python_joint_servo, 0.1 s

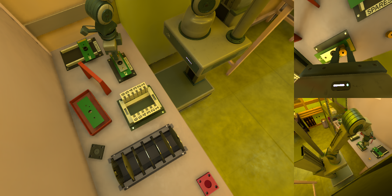R joints 33 28 34 119 -25 40 -139, 487 -35 909, 0 -1 -100, -38 -92 1, 22. Torso joints 507. Base. Camera 546 428 1440, -15 -35 -93, -88 47 -4
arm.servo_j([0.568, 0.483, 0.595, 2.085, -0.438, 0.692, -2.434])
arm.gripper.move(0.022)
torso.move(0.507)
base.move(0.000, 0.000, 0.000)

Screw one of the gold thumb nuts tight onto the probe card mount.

arm.servo_j([0.486, 0.463, 0.494, 2.081, -0.362, 0.680, -2.101])
arm.gripper.move(0.000)
